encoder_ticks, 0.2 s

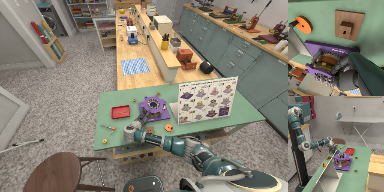R joints 23 19 -68 92 -32 -97 -76, 506 -119 91, 76 -63 15, 15 -6 -99, 0, tips 15 40 124, 24 53 125, 7 54 125, -10 42 56, -22 42 51. Torso joints 873. Base. Head -10 50. Camera 129 -16 730, 63 -11 -77, -18 -98 0
2315,2259,1272,3089,1683,948,1178,0,15,40,124,24,53,125,7,54,125,-10,42,56,-22,42,51,873,0,0,2048,1933,2617

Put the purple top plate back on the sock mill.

2313,2256,1269,3076,1678,956,1186,0,24,87,89,17,28,110,4,30,108,-11,42,56,-22,41,51,873,0,0,2048,1934,2617
